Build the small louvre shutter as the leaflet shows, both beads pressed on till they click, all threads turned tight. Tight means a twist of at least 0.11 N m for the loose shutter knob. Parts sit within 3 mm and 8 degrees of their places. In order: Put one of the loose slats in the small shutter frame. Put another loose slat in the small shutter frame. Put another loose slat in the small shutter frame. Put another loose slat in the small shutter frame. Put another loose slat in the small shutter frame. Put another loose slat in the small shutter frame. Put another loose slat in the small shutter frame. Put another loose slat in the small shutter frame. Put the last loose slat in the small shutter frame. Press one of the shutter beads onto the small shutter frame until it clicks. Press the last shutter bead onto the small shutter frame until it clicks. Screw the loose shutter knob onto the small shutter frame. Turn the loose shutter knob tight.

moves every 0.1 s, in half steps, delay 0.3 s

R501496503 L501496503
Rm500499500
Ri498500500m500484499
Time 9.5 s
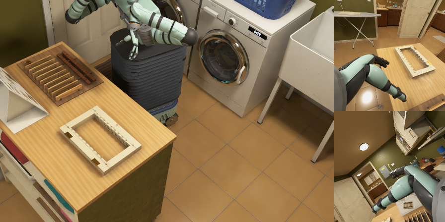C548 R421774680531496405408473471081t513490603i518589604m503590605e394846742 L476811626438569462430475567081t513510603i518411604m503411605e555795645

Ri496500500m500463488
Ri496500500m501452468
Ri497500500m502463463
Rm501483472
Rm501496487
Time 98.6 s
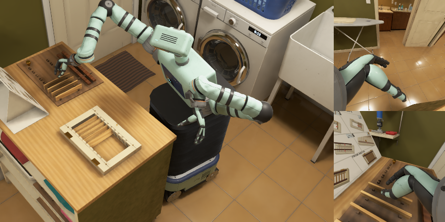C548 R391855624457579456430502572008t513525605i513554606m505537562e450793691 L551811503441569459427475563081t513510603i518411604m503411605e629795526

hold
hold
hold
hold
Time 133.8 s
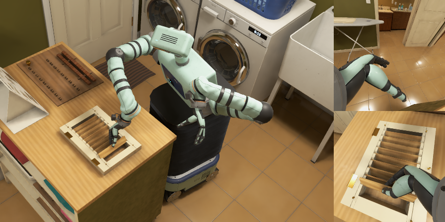C548 R471863522492565424450563559000t512529604i514547606m505537557e468806609 L551811502441569459427475563081t513510603i518411604m503411605e629795526

R475448539505492503500t500489500
R465446558508484505500t500494500m500500502
R459464571513476509500i500503500m500500502
R460484577517472511500m500501502
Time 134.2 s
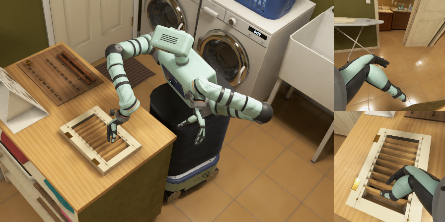C548 R469855525492565425449562559014t513520604i513558605m505536559e467802612 L551811502441569459427475563081t513510603i518411604m503411605e629795526

R461494575518472512500
R462498573518470512500
R464498574517470511500
R464498574517470511500
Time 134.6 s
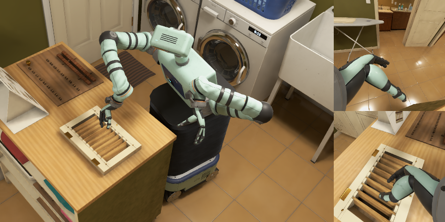C548 R461850540500572431434552554020t513516604i513562605m505536562e459794625 L551811502441569459427475563081t513510603i518411604m503411605e629795526

R464498574518472512500
R464498574518472512500
R464498574517470511500
R464498574517470511500
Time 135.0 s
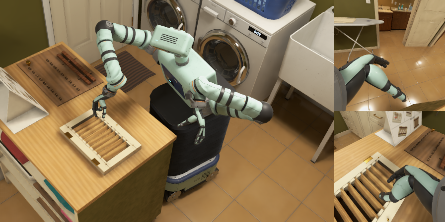C548 R453850556508580441419540543021t513516604i513562605m505537562e452790640 L551811502441569459427475563081t513510603i518411604m503411605e629795526

R465498573518472512500
R465498573518472512500
R465498573517472511500
R465498573517472511500
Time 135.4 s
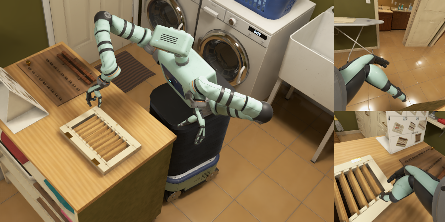C548 R445850572512588454408527527021t513516604i513562605m505537562e449787655 L551811502441569459427475563081t513510603i518411604m503411605e629795526

R465498573517470511500
R465500573517470511500
R466500571516472513500e509504563
R465498573517472514500
